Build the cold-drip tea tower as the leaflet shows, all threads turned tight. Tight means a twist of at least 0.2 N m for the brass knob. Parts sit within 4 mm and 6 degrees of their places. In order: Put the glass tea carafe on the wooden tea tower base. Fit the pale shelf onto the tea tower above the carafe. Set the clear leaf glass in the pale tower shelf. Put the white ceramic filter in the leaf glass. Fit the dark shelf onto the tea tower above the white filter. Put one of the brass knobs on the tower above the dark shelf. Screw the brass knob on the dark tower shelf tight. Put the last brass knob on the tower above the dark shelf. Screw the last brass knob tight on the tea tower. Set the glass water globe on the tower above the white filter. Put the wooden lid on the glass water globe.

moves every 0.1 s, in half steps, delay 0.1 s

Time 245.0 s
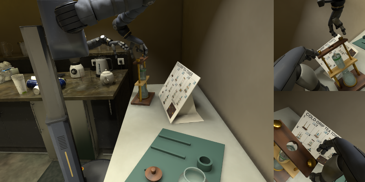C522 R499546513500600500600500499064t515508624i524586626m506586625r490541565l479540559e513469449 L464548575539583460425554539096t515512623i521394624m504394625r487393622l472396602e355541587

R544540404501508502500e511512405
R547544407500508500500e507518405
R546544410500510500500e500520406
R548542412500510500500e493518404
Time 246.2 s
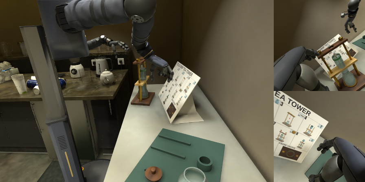C522 R527568451499600501598501480068t515505624i524588626m506588625r490540566l479539560e501488382 L465548575539583460425554539096t515512623i521394624m504394625r487393622l472396602e355542587

R509520391500506500500
R504518392500506500500
R500520393500506500500
R500520393500506500500
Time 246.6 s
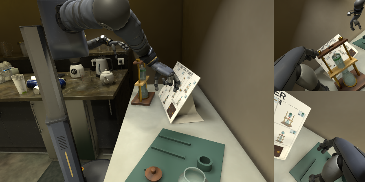C522 R529572428500600500597501476068t515505624i524588626m506588625r490540566l479539560e482491364 L464548575539583460425554539096t515512623i521394624m504394625r487393622l472396602e355541587

R500518390500506500500
R502520392499506498500
R503520394499506498500
R504520392500506500500
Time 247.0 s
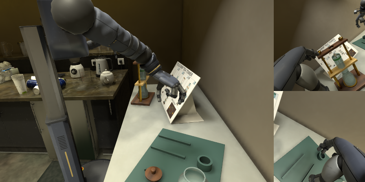C522 R529576404500600500596500471068t515505624i524588626m506588625r490540566l479539560e463491353 L464548575539583460425554539096t515512623i521394624m504394625r487393622l472396602e355541587

R507520393500506500500
R507520393500506500500
R508520394500506500500
R510518393500506500500
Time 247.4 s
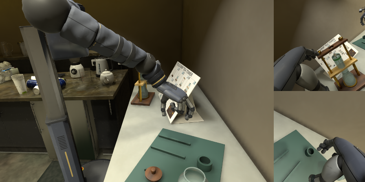C522 R531580381499600500595501467068t515505624i524588626m506588625r490540566l479539560e451489350 L464548575539583460425554539096t515512623i521394624m504394625r487393622l472396602e355541587

R509516391499506498500e483496495
R506512391499506498500e486498498
R504510392500506500500e493494501
R502508392500506500500
